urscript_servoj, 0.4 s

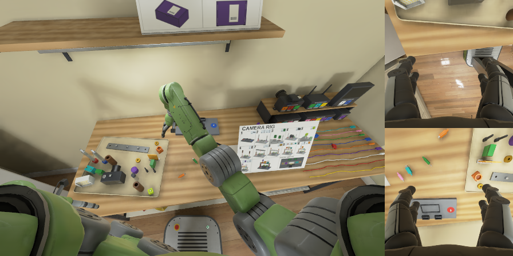R joints -32 18 70 21 127 138 70, 524 80 1051, 0 0 -100, 0 100 0, 126, tips 18 -73 147, 18 73 147, -18 73 147, -18 -73 147. L joints 71 -52 88 76 59 -147 77, 175 474 986, 0 0 -100, -1 -100 0, 126, tips 18 73 147, 18 -73 147, -18 -73 147, -18 73 147. Torso joints 788. Base. Head 0 52. Camera 106 1 1628, 61 0 -79, 0 -100 0
servoj([-0.5592, 0.3062, 1.2192, 0.3589, 2.2247, 2.4039, 1.2161]) # right
rq_move(0) # right
set_thumb([0.018, -0.073, 0.147]) # right
set_index([0.018, 0.073, 0.147]) # right
set_middle([-0.018, 0.073, 0.147]) # right
set_ring([-0.018, -0.073, 0.147]) # right
servoj([1.2410, -0.9084, 1.5397, 1.3250, 1.0329, -2.5631, 1.3516]) # left
rq_move(0) # left
set_thumb([0.018, 0.073, 0.147]) # left
set_index([0.018, -0.073, 0.147]) # left
set_middle([-0.018, -0.073, 0.147]) # left
set_ring([-0.018, 0.073, 0.147]) # left
set_torso([0.788])
set_base([0.000, 0.000, 0.0000])
set_head([0.0007, 0.9088])

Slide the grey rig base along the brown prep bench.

servoj([-0.4158, 0.1946, 1.2415, 0.3919, 2.3689, 2.0447, 1.3593]) # right
rq_move(19) # right
set_thumb([0.018, -0.067, 0.147]) # right
set_index([0.018, 0.065, 0.147]) # right
set_middle([-0.018, 0.065, 0.147]) # right
set_ring([-0.018, -0.065, 0.147]) # right
servoj([0.8928, -0.6937, 1.5339, 1.1324, 1.0309, -2.6493, 1.3831]) # left
rq_move(21) # left
set_thumb([0.018, 0.067, 0.147]) # left
set_index([0.018, -0.064, 0.147]) # left
set_middle([-0.018, -0.064, 0.147]) # left
set_ring([-0.018, 0.064, 0.147]) # left
set_torso([0.784])
set_base([0.000, 0.000, 0.0001])
